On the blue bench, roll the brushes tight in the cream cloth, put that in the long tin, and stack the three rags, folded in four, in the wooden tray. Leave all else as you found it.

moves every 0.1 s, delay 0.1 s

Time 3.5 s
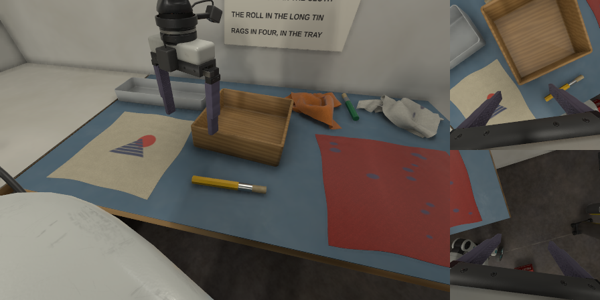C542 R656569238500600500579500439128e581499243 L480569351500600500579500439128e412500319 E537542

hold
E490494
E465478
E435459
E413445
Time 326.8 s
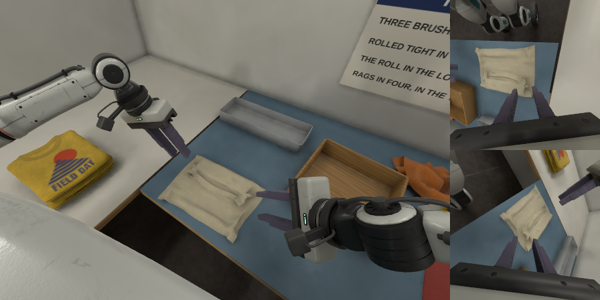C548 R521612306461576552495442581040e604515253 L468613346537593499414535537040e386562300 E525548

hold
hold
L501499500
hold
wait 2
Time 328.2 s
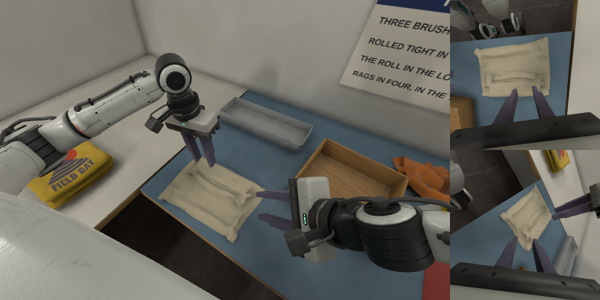C548 R521612306462576552495442581040e604515253 L487616342515599499414513549040e410572314 E525548

L515508493500503506540e520498510
L514509493500502506533e520498509
L513511493501502505500e518499507
L512511493501502504510e515500505
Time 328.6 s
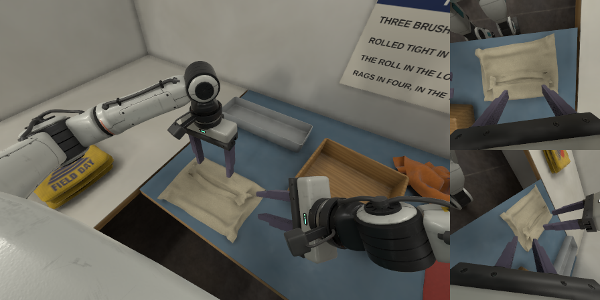C548 R521612306462576552495442581040e604514253 L494620338505600499415504553098e419571319 E525548

L509511495500501503500e512499504
L505510497500500502500e508502501
L503509498500500501500
L501508499
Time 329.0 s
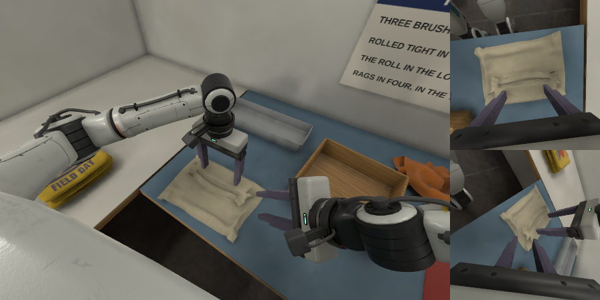C548 R521612306462576552495442581040e604515253 L497624336500600500416500554100e425571320 E525548

L500507500
L500506500
hold
hold
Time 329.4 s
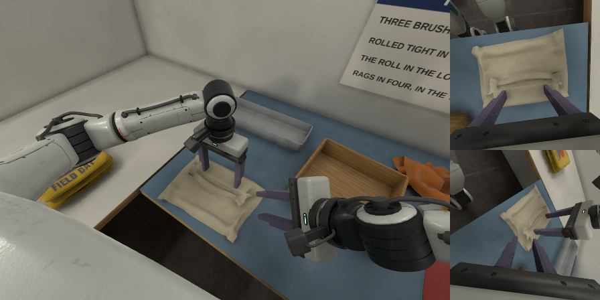C548 R521612306462576552495442581040e604515253 L497627336500600500416500554100e425573320 E525548

hold
L500501500
L500503500
hold
hold
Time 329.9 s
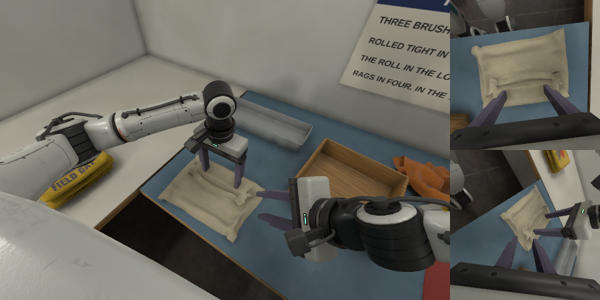C548 R521612306462576552495442581040e604515253 L497628336500600500416500554100e425573320 E525548

L501502503
L503502506
L505502507
L505502507
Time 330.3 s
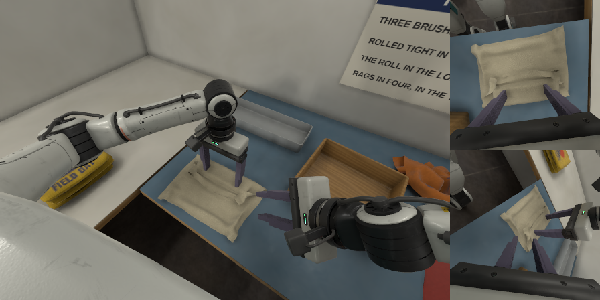C548 R521612306462576552495442581040e604515253 L498628338500600500416501554100e426573320 E525548

L505502508
L505502508
L505502508
L505502508
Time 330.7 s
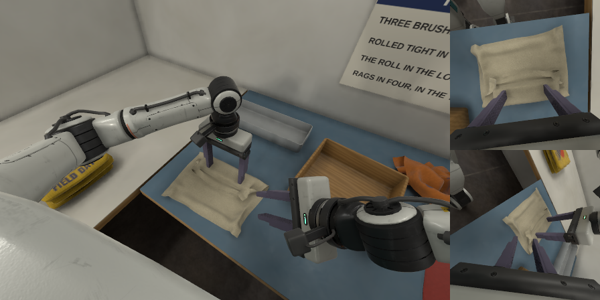C548 R521612306462576552495442581040e604515253 L501628341500600499416501554100e429572321 E525548

L505502508
L505502507
L505502507
L504502507
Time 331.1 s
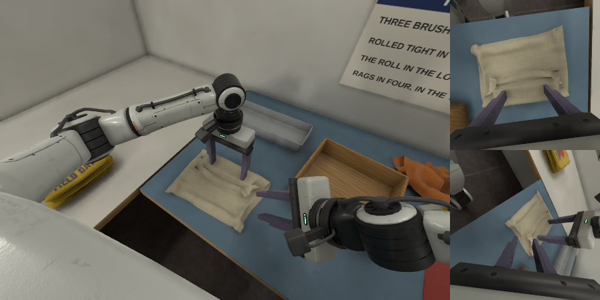C548 R521612306462576552495442581040e604515253 L502628344500600499416501554100e431572322 E525548

L502502505
L501502503
hold
hold
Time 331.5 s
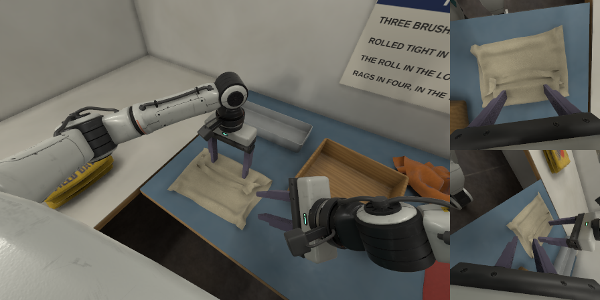C548 R521612306462576552495442581040e604515253 L503628345500600499416501554100e433571322 E525548

R489501505504497494495
R478502509507493489490
R475502511508492487500e459492527
R477502510508493487495
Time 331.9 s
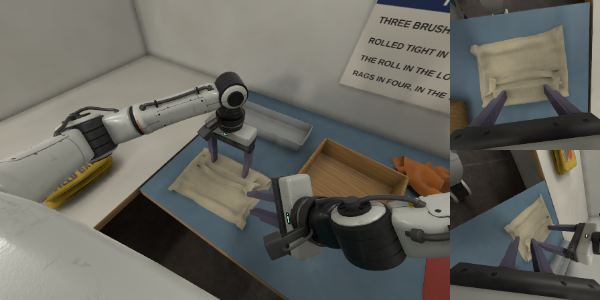C548 R515613309466577555483438576030e597514258 L504628345501600500416501554100e433571322 E525548

R478503509507494488500
R479504509507494488495
R480505509506494489500
R481505509505494490495
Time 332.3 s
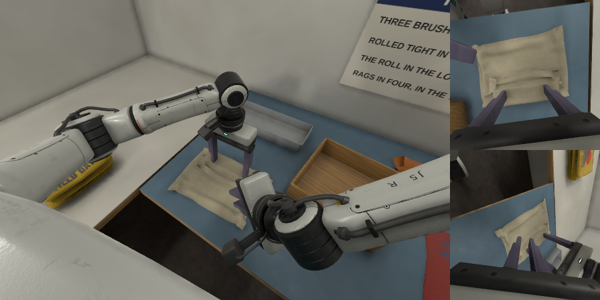C548 R504614313476576561461435566020e574511270 L504627345500600500416501554100e433571322 E525548

R483505509505495490500e470505510
R485506508505495491495e478511509
R486507507504495492500e484516508
R487507507504496492497e488517507
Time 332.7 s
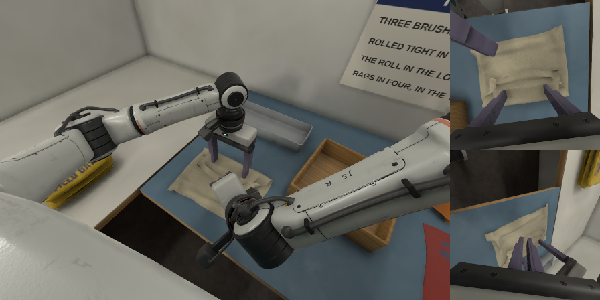C548 R498617317481575564449437558010e565513273 L504628345501600500416501554100e433571322 E525548

R488507506503496493500e491518506
R490507506502496494495e494518505
R492508505502496495500e495514504
R492508505502496496500e495512503
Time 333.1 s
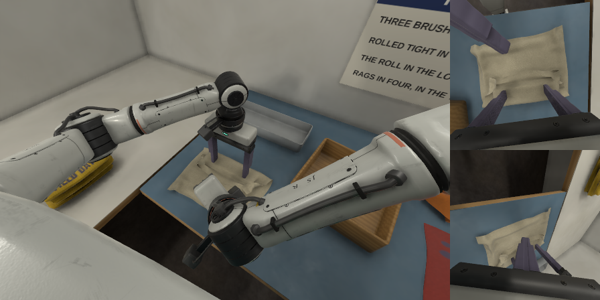C548 R493620319485574566439441553000e561521276 L504627345501600500416501554100e433571322 E525548

R493509505501496497500e498514503
R495510504501496497500e499514503
R497511504501497497500e498513502
R497512505500497498500e499514501
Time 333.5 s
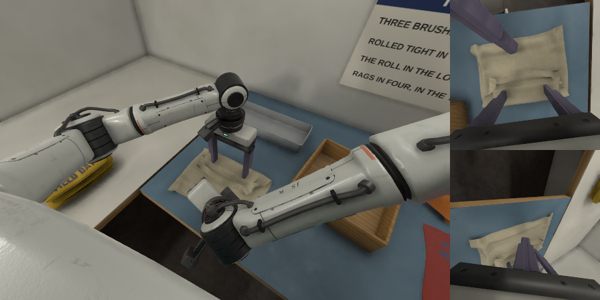C548 R490625321485573566433443548000e559527277 L503628345500600500416501554100e433572322 E525548

R498513505500498498500e504518501
R499513504501498498500e507522501
R500508502e504514501
Re501504500
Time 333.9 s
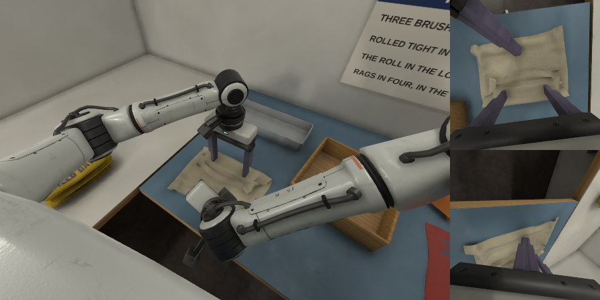C548 R489629323485573566429445545000e560534277 L503627345500600500416501554100e433571322 E525548

hold
hold
R500501500499500500500
hold
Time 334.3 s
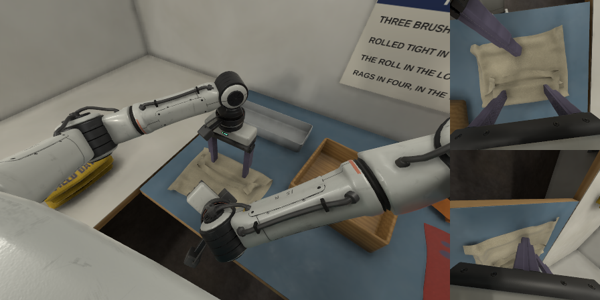C548 R490629323486573567429445545000e560536278 L504627345501600500416501554100e433571322 E525548

hold
R500502500e501505500 L500501500
Re504508500 L500501501
L502501503
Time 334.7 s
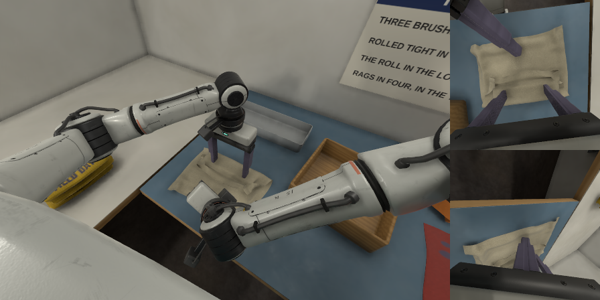C548 R490630323486573566429445545000e561537278 L504628345500600500416500554100e433571322 E525548

L503501506
L504501507
L505501507
L505502507
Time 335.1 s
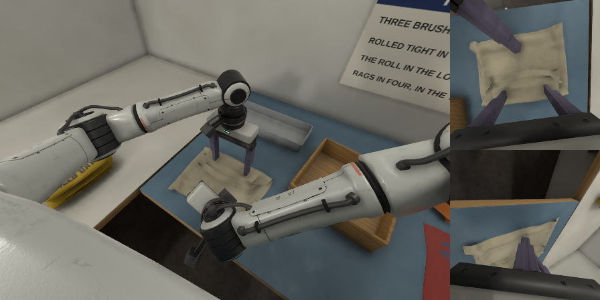C548 R490629323486573567429445545000e561538278 L505627348500600500416500554100e435571322 E525548

L504501507
L504501508
L505501508
L505501507
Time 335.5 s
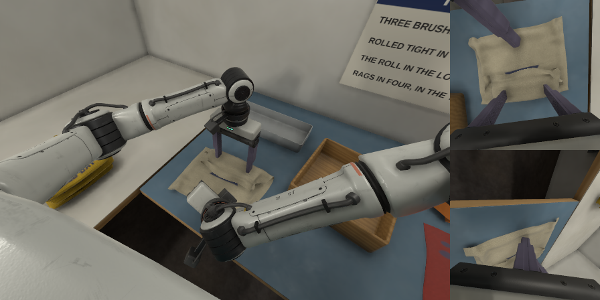C548 R490629323486573567429445545000e561538278 L507627351500600499416501554100e437570323 E525548

L504501507
L504502507
L504502507
hold
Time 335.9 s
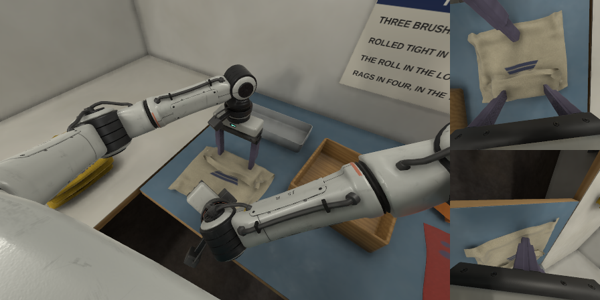C548 R490629323486573567429445545000e561538278 L509627353501600500416501554100e440569324 E525548

hold
L500501500
hold
hold
L499497499
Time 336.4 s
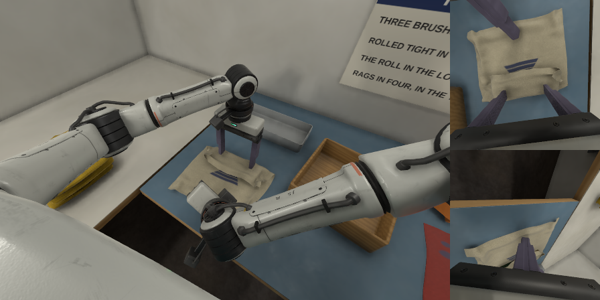C548 R490629323486573566429445545000e561538277 L509627354500600500416500554100e441569324 E525548

L498493497
L496494495
L494498492
L494500491
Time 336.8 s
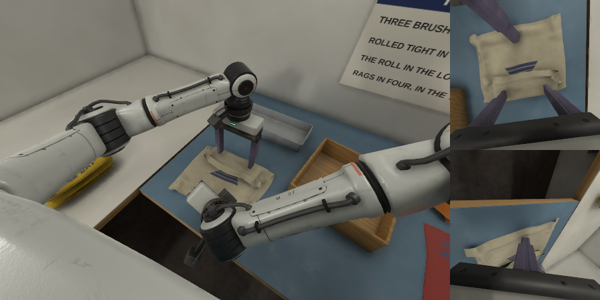C548 R490629323485573566429445545000e561537277 L507626352500600500416500554100e439569324 E525548

L495500492
L496502495
L498504497
L499505498
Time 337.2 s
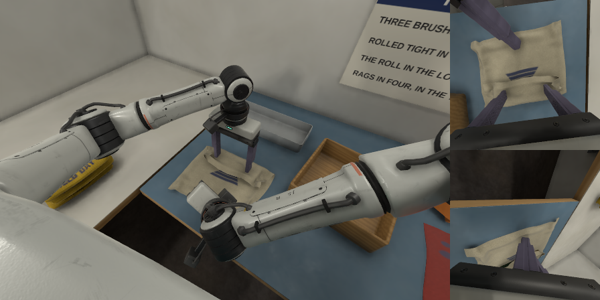C548 R490629323485573566429445545000e561538277 L506626349500600500416500554100e436570323 E525548

L499506500
L502504503
L504501506
L505501508
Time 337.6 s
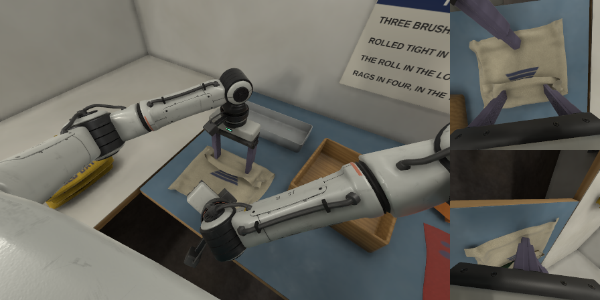C548 R490629323486573566429445545000e561538278 L506627350500600500416500554100e436571323 E525548

L506501509
L506501509
L506501509
L506501509
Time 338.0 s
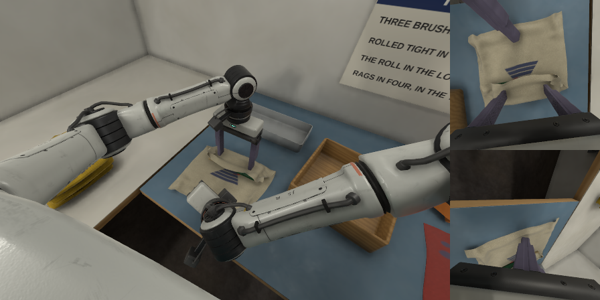C548 R490629323486573566429445545000e561538277 L509627353500600499416500554100e440570323 E525548

L505501508
hold
L501501502
L500501501
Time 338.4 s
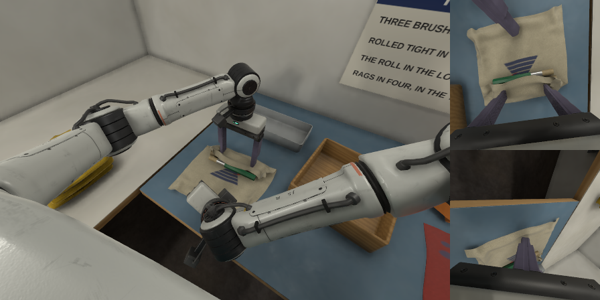C548 R490629323486573566429445545000e561538277 L511627356500600500416500554100e443569324 E525548

hold
hold
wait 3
L498501499
L497501496
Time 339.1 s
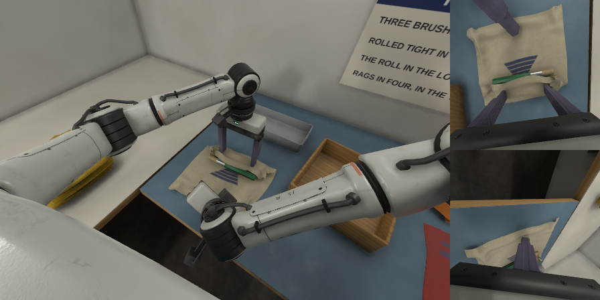C548 R490629323486573566429445545000e561538277 L511627356500600500416500554100e443569324 E525548

L496501495
L497501495
L497501495
L496501495
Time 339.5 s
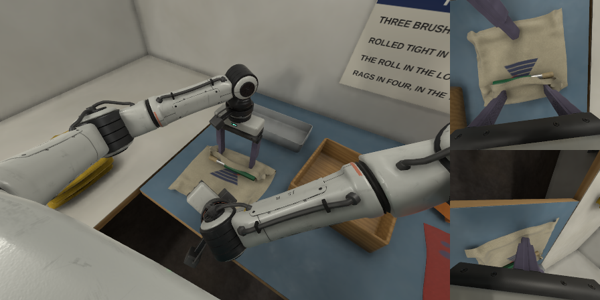C548 R490629323485573566429445545000e561538277 L509627354500600500416500554100e441569324 E525548

L496501496
L497501496
hold
hold
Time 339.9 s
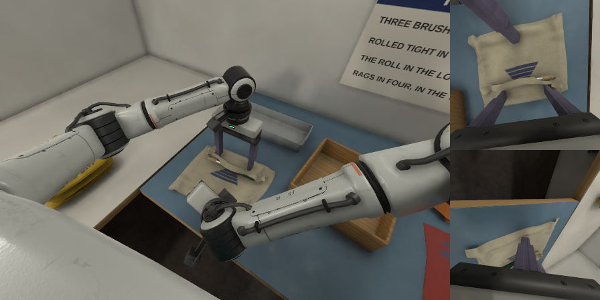C548 R490629323485573566429445545000e561538277 L508627352500600500416500554100e439570323 E525548

hold
R500497498500500500510e503501500 L499495500500500500494
R500491497500500500507e506501500 L498488500500500500490
R500488497e509500499 L497485500
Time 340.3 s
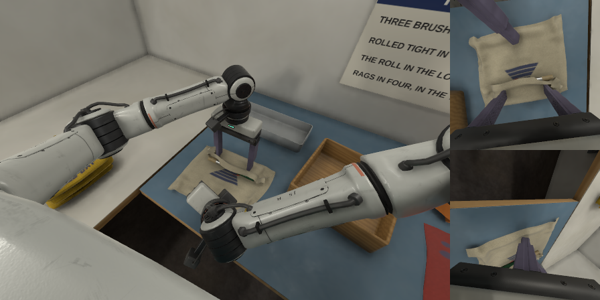C548 R490628323485573566429445545000e562538277 L507626351500600500416500554100e438570323 E525548

R502489496499500500511e509499499 L495487499500500500480
R504490494497500499500e508494499 L490490498e497499501
R505490492495500498514 L483491497499500500490e483496500
R509491490492500497500 L474492494499500499500e469488500
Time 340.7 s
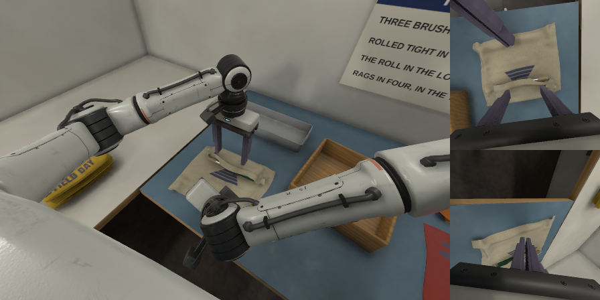C548 R491624320486576564429448546010e565537277 L504621351500600500416500554071e436568324 E525548

R511491489489500496506 L467492492499499498490e461487497
R513492487486499495500 L463493490498499498500
R514493486484499495506 L461494488498500498490
R513495486484498495500 L464496486
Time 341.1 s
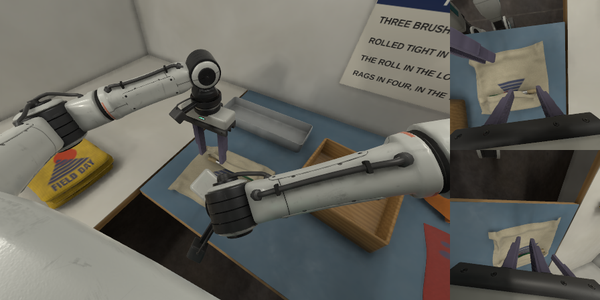C548 R496620315491587549425461554030e569529275 L489617347503600498416504553051e420564322 E525548

R512498486484497496500 L468498484499499500496
R512500488485497496500 L473500483
R511501489486496496505 L477503483499499500496
R510503489487496497500 L479506482
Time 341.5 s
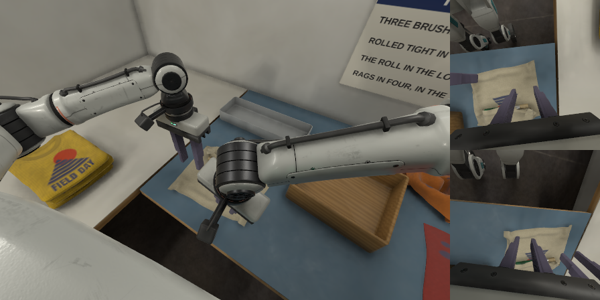C548 R502619309495597525420481557035e572525274 L474617339504600498415505552042e402561314 E525548

R510505489487496498503 L480508481500499501496
R509507489486495498500 L482511479
R509507490487495498500 L483512480500499501500
R505505494492496499500 L489508488
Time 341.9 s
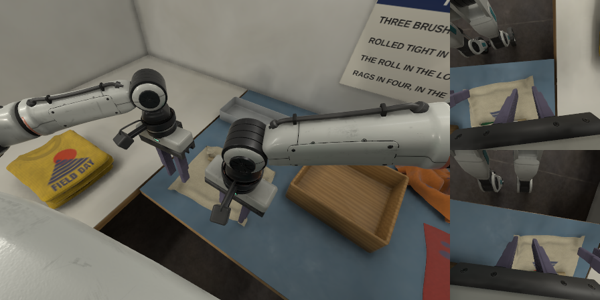C548 R505621304497600506416494555038e573528274 L466621331503600498414504552038e394559309 E525548

R502502498
hold
hold
R502508502500498499500 L499508498501499501500
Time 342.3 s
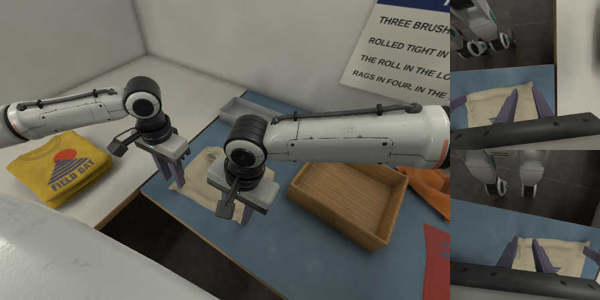C548 R506622303497600502415497553038e574530274 L465622329503600498414504551038e391558307 E525548

R503516504499496498500 L499517496501498502500
R503518504499497498500 L499518497501498502500
R502515503499498498500e493505502 L499515498501498502500
R501512502 L499511498
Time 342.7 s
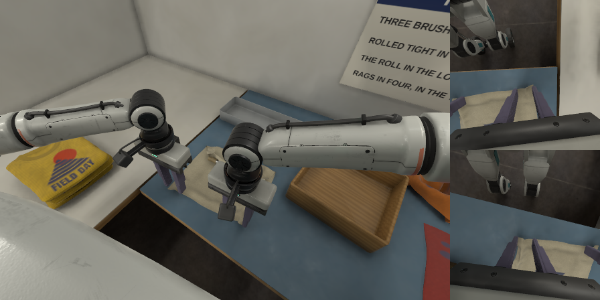C548 R508628304500600500413500549038e572533275 L464628328501600500413501549038e392560307 E525548

R500509500 L499509500
R501507499 L500507500
R500505500 L501506500
hold
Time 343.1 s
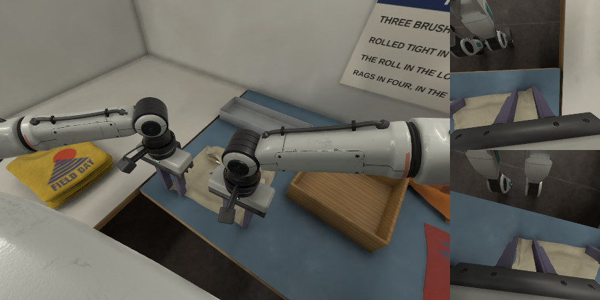C548 R508632305500600500413500549038e570535276 L464632328500600500412500548038e392562307 E525548

R500502500
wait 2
R498502501500500501496 L501502500499500499496
R497502502501500502500 L502502499499500498500
R497502502 L502502498499500498500
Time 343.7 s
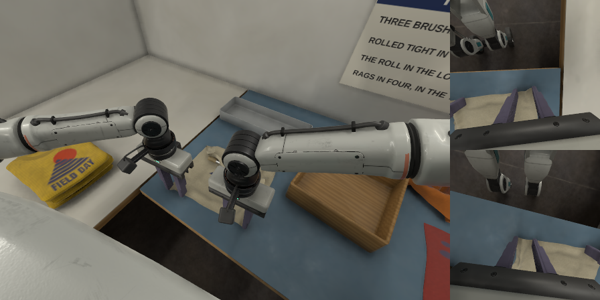C548 R507632305500600500413500549038e571535276 L464632328501600500412501548038e392562307 E525548

R496502502501500502496 L503502498498500498496
R496502502502500502496 L503502498498500498500
R496502502502500502496 L504502498498500498496
R496502502501500503496 L503502498498500498500
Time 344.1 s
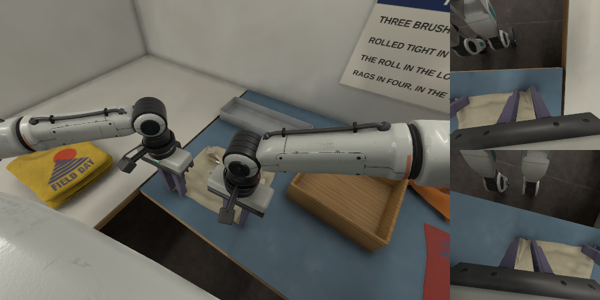C548 R506632306497600503413496548029e571535276 L465631327503600498412504548026e392562306 E525548

R496502502501500503496 L503502498498500498496
R498502501501500502496
R499502500500500501496 L501502499499501499496
R500502500500500500496 L500503499
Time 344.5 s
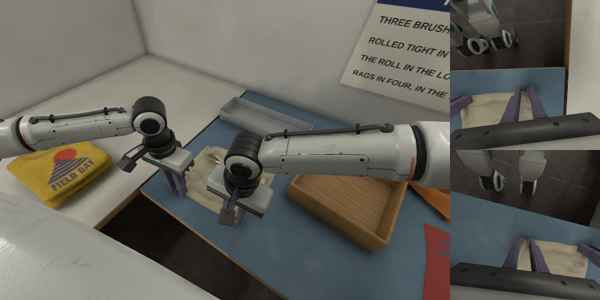C548 R505631306495600504413493548022e572536275 L466631327505600497412506548022e392561306 E525548

R500502500500500500496 L500502499499500500496
R500502500500500500496
R500502500500500500496 L500502499500500499496
R500502500500500500496
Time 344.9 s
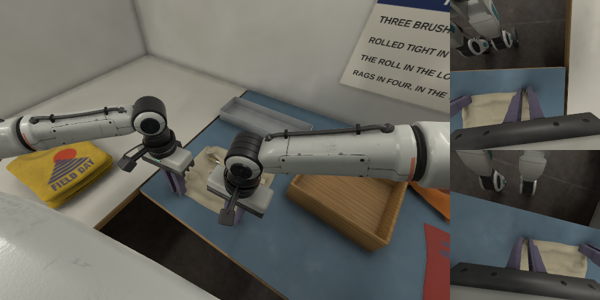C548 R505632306495600504413493548015e572536275 L467631327505600496413506548015e392562306 E525548

L500502499499500500500
hold
hold
R499502500500500500497 L500502499500500500497
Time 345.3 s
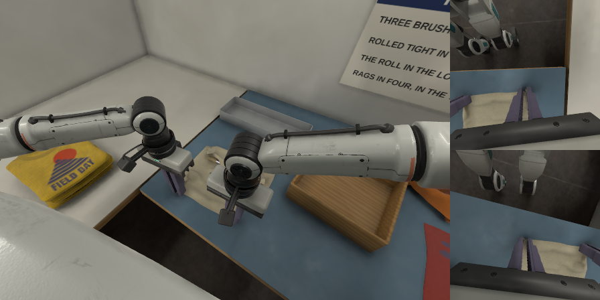C548 R505632306495600504413493548011e572536275 L467631327506600496413507548011e391561306 E525548

hold
R500502500500500500497 L499502499499500500497
hold
L499502500
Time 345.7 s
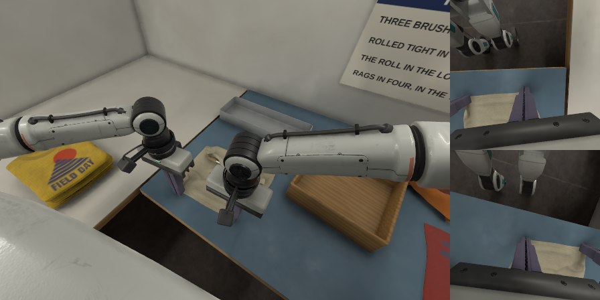C548 R504632307495600504413493548002e572536275 L467632327506600496413507548002e391561306 E525548

hold
hold
R501496500502504502505 L500496500499497497505
R501490501505509504500 L501490501499493493500
R501486503506511505500 L502485502499491492500
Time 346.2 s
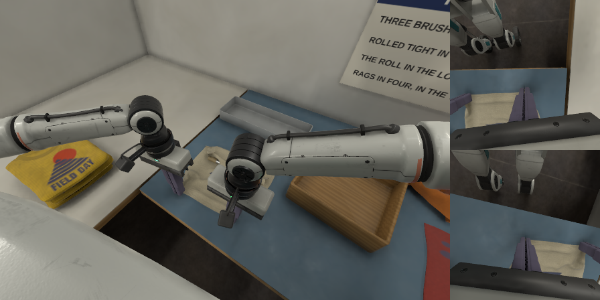C548 R505630306492599507415490552002e573535275 L467630326510599495411511545002e390561305 E525548

R501486503506511505500 L503485503497491493500
R502486504505511506500 L504486504496491493500
R501486504504512508500e516490493 L503486504495490493500
R502486505503512509500e518494492 L503485505493489494500
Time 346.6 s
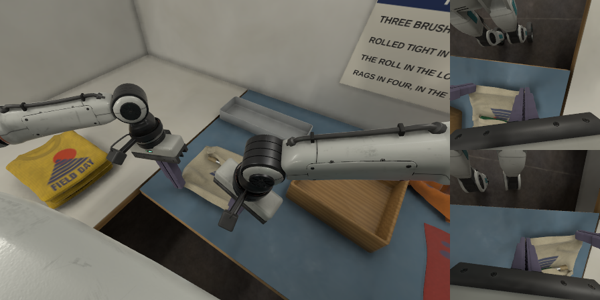C548 R505624308486597518427478564002e579531272 L469624328522597493408523532002e386556302 E525548

R503486506502512509500e520498491 L503484506492489495500
R504485506501513510500e520499490 L504484507492488495500
R505484507501514511500e520499489 L504484508491487495500
R505484508501514511500 L505483509490486495500
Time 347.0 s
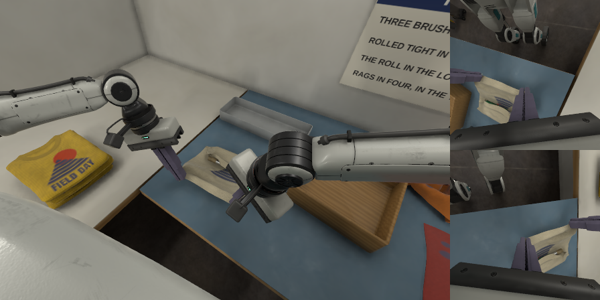C548 R506617311475594525445465576002e588529268 L470617330532594486406534511002e384553301 E525548

R506485509500513511500 L505484511489486496500
R507486509499513511500 L505485511489486497500
R507487510499514511500 L505485511489486497500
R507488510498514511500 L504487512489486498500
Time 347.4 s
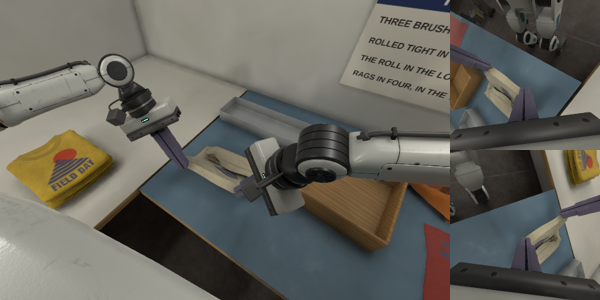C548 R509610315465588532469457585002e597530263 L473610335542588478409539485002e386554303 E525548

R508490510497514510500 L505489513490486499500
R508492511496514510500 L506490513490486501500
R508492512495514510500 L505491513489486502500
R509492513495514510500 L506492514488486502500
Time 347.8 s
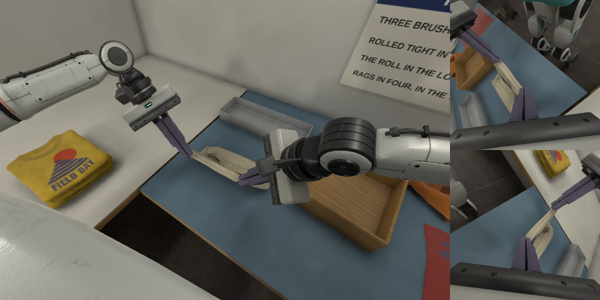C548 R511606320457583536495458591002e603533258 L476604340549583473416536460002e389556306 E525548

R510493513494514510500 L507493515489486502500
R510494513493514510500 L507493515489486503500
R510495514493514510500e505502496 L506493516488486504500e509502506
R510495514492514509500 L506495517488486504500e515499512
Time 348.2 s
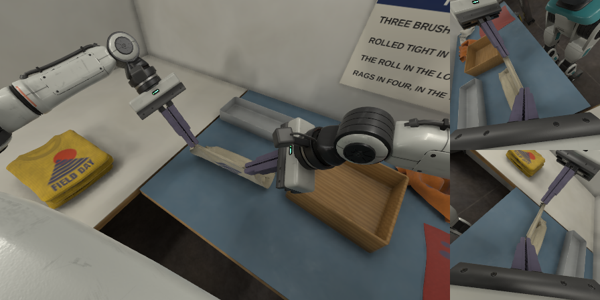C548 R515602327451578539524469592002e607537255 L480600347553578468428523435002e396558311 E525548

R510495514492513509500 L507496517488486505500
R510498514491513508500 L507498516489486506500
R510499513491513507500 L507499515490487507500
R509500512491513507500 L506500515491487507500
